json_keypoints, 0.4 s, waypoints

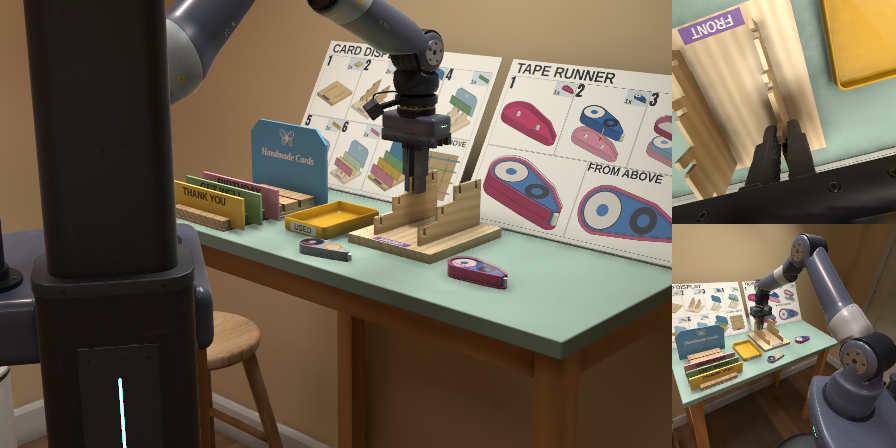R 376 -483 80, 0 0 -100, 81 59 0, 10. Base. Camera -1267 -36 514, 94 -18 -28, -19 -98 -1
{"arm": {"points": [376.0, -483.1, 200.3, 364.3, -492.1, 80.3, 388.5, -474.6, 80.3]}, "base": [0.0, 0.0, 0.000]}

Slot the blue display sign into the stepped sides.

{"arm": {"points": [375.4, -483.5, 204.7, 358.8, -496.0, 84.7, 392.6, -471.6, 84.7]}, "base": [0.2, 0.1, 0.000]}
